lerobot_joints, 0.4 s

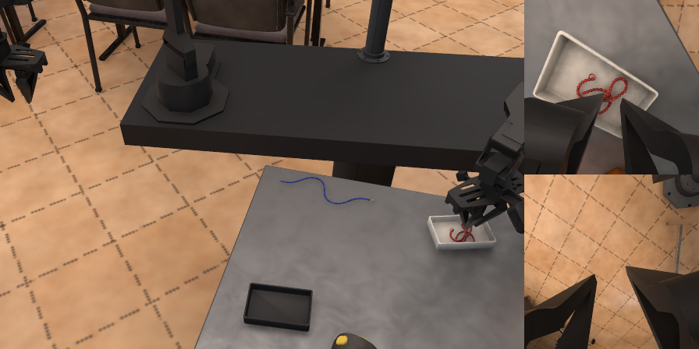R joints -45 1 101 -3 77 -45, 308 -731 189, -3 -4 -100, -2 100 -4, 33. L joints 42 29 92 1 60 69, 394 167 32, -2 1 -100, -46 89 1, 19. Camera 1063 -149 760, -72 -9 -69, -12 99 -1
{"right_j1.pos": -44.8, "right_j2.pos": 1.2, "right_j3.pos": 101.4, "right_j4.pos": -3.0, "right_j5.pos": 77.0, "right_j6.pos": -45.3, "right_grip.pos": 49, "left_j1.pos": 42.0, "left_j2.pos": 29.3, "left_j3.pos": 92.2, "left_j4.pos": 0.7, "left_j5.pos": 59.7, "left_j6.pos": 68.9, "left_grip.pos": 29}

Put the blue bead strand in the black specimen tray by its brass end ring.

{"right_j1.pos": -36.1, "right_j2.pos": -7.0, "right_j3.pos": 111.8, "right_j4.pos": -2.9, "right_j5.pos": 73.8, "right_j6.pos": -42.2, "right_grip.pos": 35, "left_j1.pos": 42.0, "left_j2.pos": 24.3, "left_j3.pos": 88.6, "left_j4.pos": 0.6, "left_j5.pos": 67.6, "left_j6.pos": 68.9, "left_grip.pos": 93}
